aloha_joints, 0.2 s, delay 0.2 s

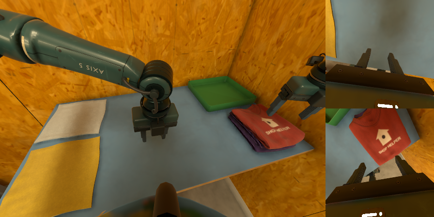R joints 100 77 -83 110 -88 99 41, 416 -383 975, 14 -3 -99, -14 -99 1, 85. L joints 118 18 -108 116 -77 76 -73, 360 35 922, 12 8 -99, 25 -97 -5, 49. Torso joints 309. Base. Camera 114 2 1246, 76 2 -65, 2 -100 0
[2.054, 0.306, -1.891, 2.028, -1.337, 1.325, -1.269, 0.45, 1.741, 1.341, -1.446, 1.925, -1.532, 1.728, 0.723, 0.77, 0.309, 0.000, 0.000, 0.000]

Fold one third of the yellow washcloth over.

[2.054, 0.308, -1.891, 2.029, -1.338, 1.324, -1.269, 0.45, 1.741, 1.330, -1.440, 1.938, -1.526, 1.737, 0.769, 0.77, 0.309, 0.000, 0.000, 0.001]
